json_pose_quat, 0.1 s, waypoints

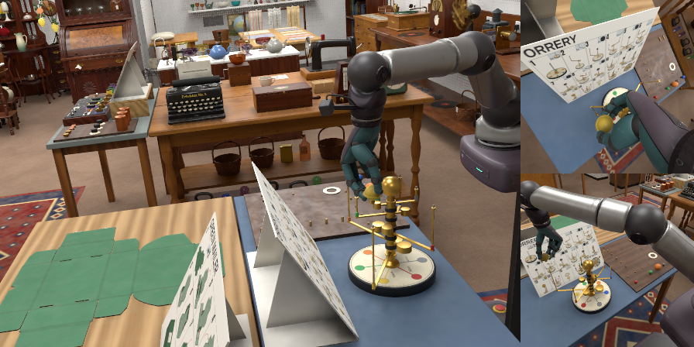R 540 444 293, -28 47 -84, 41 -73 -55, 24, tips 15 25 124, 24 64 125, 6 65 125, -10 42 58, -21 42 52. Base. Camera 773 1422 736, -1 -93 -36, -99 5 -9
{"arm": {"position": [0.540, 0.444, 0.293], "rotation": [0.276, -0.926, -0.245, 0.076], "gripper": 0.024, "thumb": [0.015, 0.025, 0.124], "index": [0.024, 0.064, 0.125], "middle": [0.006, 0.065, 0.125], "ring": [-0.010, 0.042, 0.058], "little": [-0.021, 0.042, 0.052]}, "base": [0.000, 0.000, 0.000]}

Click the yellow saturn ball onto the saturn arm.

{"arm": {"position": [0.540, 0.443, 0.273], "rotation": [0.277, -0.927, -0.242, 0.075], "gripper": 0.011, "thumb": [0.016, 0.032, 0.123], "index": [0.023, 0.061, 0.125], "middle": [0.006, 0.062, 0.124], "ring": [-0.011, 0.042, 0.058]}}
